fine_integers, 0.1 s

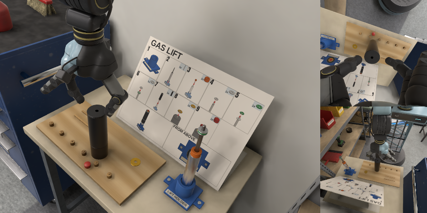R 672 -90 965, 1 0 -100, -35 94 0, 64, tips 0 -44 170, 30 125 157, 0 43 172, -30 123 159. Camera 414 -522 1393, 58 49 -65, 71 -70 11
67190,-8995,96485,-5578,30852,45,6381,0,-4419,16984,3034,12454,15718,0,4292,17188,-3034,12289,15868

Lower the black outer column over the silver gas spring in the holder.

67458,-9189,92867,-5584,30854,59,6390,0,-4478,16975,3034,12445,15729,0,4213,17181,-3034,12542,15621
